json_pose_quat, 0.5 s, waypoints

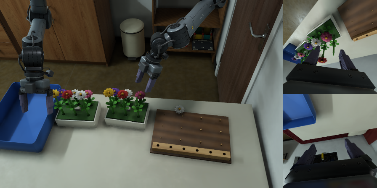R 450 -219 1042, 57 0 -82, 0 100 0, 94. L 239 173 993, 28 -31 -91, 74 67 0, 63. Base. Camera 964 294 1787, -64 -12 -76, -12 99 -5
{"right": {"position": [0.450, -0.219, 1.042], "rotation": [0.300, -0.002, 0.954, -0.001], "gripper": 0.094}, "left": {"position": [0.239, 0.173, 0.993], "rotation": [0.196, 0.396, 0.893, -0.088], "gripper": 0.063}, "base": [0.000, 0.000, 0.000]}

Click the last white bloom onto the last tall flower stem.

{"left": {"position": [0.188, 0.310, 0.915], "rotation": [0.206, 0.313, 0.924, -0.070]}}
